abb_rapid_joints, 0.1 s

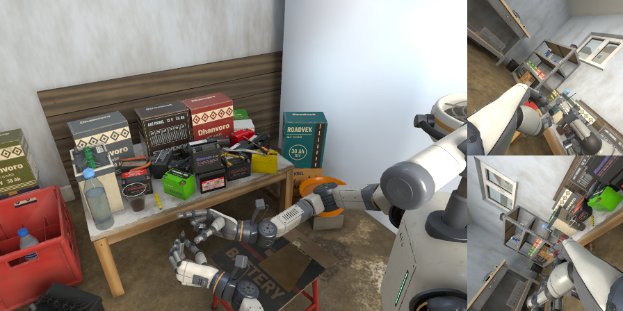R joints 50 37 -68 96 136 43 16, 610 -60 505, 65 74 17, 75 -66 1, 69, tips 16 -10 124, 15 104 124, 7 44 74, -10 40 66, -22 39 59. L joints 57 21 -83 80 130 49 11, 623 -34 460, 63 -77 1, -75 -62 -23, 10, tips 17 -35 124, 25 -60 125, 9 -59 125, -10 -43 56, -22 -42 51. Torso joints 10. Camera 300 516 1107, 25 -83 -51, -96 -27 -3
T_ROB_R: MoveAbsJ [50.1,36.9,-68.2,96.4,135.7,43.3,15.6], vmax, fine, tool0;
T_ROB_R: g_MoveTo 68.5;
T_ROB_R: Set_thumb [16.4,-9.6,123.6];
T_ROB_R: Set_index [15.4,104.2,124.1];
T_ROB_R: Set_middle [6.6,43.7,73.8];
T_ROB_R: Set_ring [-9.7,40.4,66.2];
T_ROB_R: Set_little [-21.7,39.2,59.3];
T_ROB_L: MoveAbsJ [57.4,21.1,-82.6,80.0,130.2,48.5,11.2], vmax, fine, tool0;
T_ROB_L: g_MoveTo 9.6;
T_ROB_L: Set_thumb [17.1,-34.9,123.9];
T_ROB_L: Set_index [24.6,-60.2,125.0];
T_ROB_L: Set_middle [8.7,-58.8,125.2];
T_ROB_L: Set_ring [-9.9,-42.9,55.5];
T_ROB_L: Set_little [-22.1,-42.2,50.9];
Set_torso [9.9];

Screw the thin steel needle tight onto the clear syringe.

T_ROB_R: g_MoveTo 71.7;
T_ROB_R: Set_thumb [15.0,-12.3,123.3];
T_ROB_R: Set_index [15.6,105.3,123.7];
T_ROB_R: Set_middle [6.6,43.7,73.9];
T_ROB_R: Set_ring [-9.8,40.6,66.2];
T_ROB_R: Set_little [-21.3,39.0,58.9];
T_ROB_L: g_MoveTo 0.0;
T_ROB_L: Set_thumb [17.6,-64.0,110.8];
T_ROB_L: Set_index [22.0,-48.6,120.7];
T_ROB_L: Set_middle [4.6,-39.1,114.3];
T_ROB_L: Set_ring [-9.9,-43.0,55.2];
T_ROB_L: Set_little [-21.7,-42.2,51.0];
